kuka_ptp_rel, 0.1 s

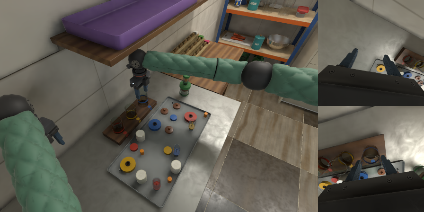R joints 70 24 -62 50 63 -92 21, 1045 -284 110, 0 -1 -100, 0 -100 1, 57. L joints 67 12 -37 50 40 -105 29, 1060 198 205, 1 0 -100, 18 -98 0, 75. Torso joints 761. Base. Camera 599 232 725, 37 -57 -73, -84 -54 -1

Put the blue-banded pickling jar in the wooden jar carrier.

R: PTP_REL {A1 -0.12, A2 -0.07, A3 -0.01, A4 -0.14, A5 -0.06, A6 0.17, A7 -0.05}
R: GRIP(52.3)
